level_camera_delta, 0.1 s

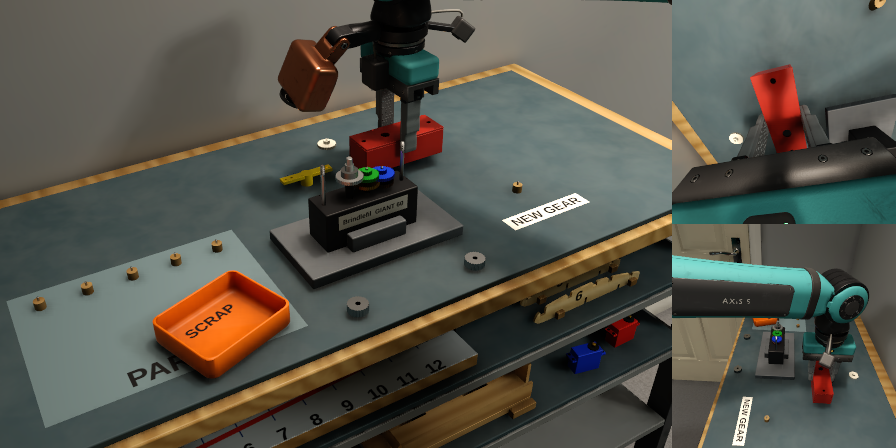R 70 459 883, 0 100 0, 50 0 -87, 43. Camera 520, -1 56 83, 100 2 0

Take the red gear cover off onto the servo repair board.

R501517500500500500491
